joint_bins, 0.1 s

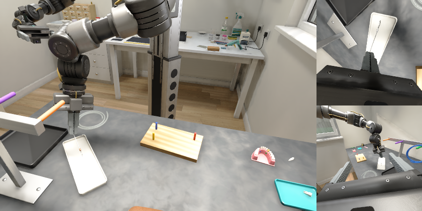R joints 60 35 -76 85 -26 44 -137, 538 -36 323, -14 99 -7, 98 15 14, 110. L joints 71 38 -95 82 -67 -34 -148, 601 360 118, 31 22 -93, -95 18 -27, 1. Torso joints 842. Camera 693 881 527, -55 -63 -55, -76 65 3

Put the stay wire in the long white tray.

128 128 128 128 128 128 128 255 125 126 126 121 131 127 127 1 128
